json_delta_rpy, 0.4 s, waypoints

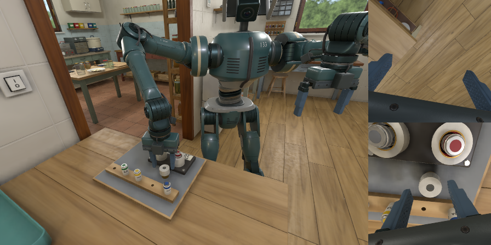R 450 -377 69, 0 -1 -100, 20 98 -1, 54. L 472 89 259, 0 0 -100, 0 100 0, 110. Base. Camera 900 -312 478, -88 2 -48, 5 100 -4

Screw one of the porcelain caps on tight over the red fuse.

{"right": {"position": {"x": 0.1, "y": 0.9, "z": -23.3}, "rotation": {"roll": 0.1, "pitch": -0.1, "yaw": 0.0}}, "left": {"position": {"x": -0.1, "y": -0.6, "z": 0.1}}, "base": {"forward": -0.4, "left": -0.2, "turn_left": 0.0}}
